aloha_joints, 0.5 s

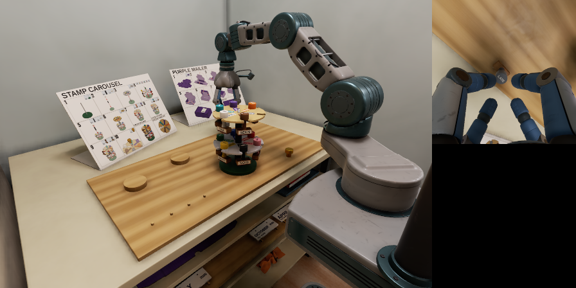R joints 35 -36 44 60 -2 76 -91, 688 -87 140, -1 1 -100, -7 100 1, 38, tips 0 -29 158, 28 0 157, 0 28 158, -28 0 157. Torso joints 585. Base. Camera -85 543 452, 73 -53 -43, -60 -80 -2
[0.617, -0.627, 0.772, 1.052, -0.036, 1.329, -1.594, 0.24, 0.000, -0.029, 0.158, 0.028, 0.000, 0.157, 0.000, 0.028, 0.158, -0.028, 0.000, 0.157, 0.585, 0.000, 0.000, 0.000]

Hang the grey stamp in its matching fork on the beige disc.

[0.622, -0.636, 0.801, 1.062, -0.003, 1.279, -1.638, 0.24, 0.000, -0.029, 0.158, 0.028, 0.000, 0.157, 0.000, 0.029, 0.158, -0.028, 0.000, 0.157, 0.585, 0.000, 0.000, 0.000]
